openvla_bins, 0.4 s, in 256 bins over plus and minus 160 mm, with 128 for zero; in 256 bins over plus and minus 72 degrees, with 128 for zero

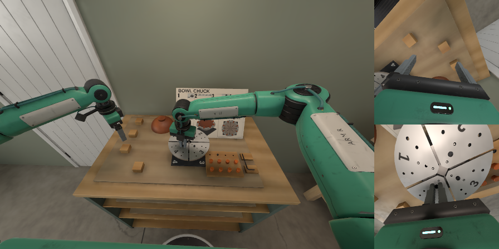R -20 101 625, -1 75 67, 96 19 -20, 9. L -323 35 589, 0 75 66, -69 -48 54, 104. Base. Camera 604, 0 -75 -66

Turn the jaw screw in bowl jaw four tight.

128 128 128 128 133 133 43 128 128 128 128 128 128 242 128 128 128
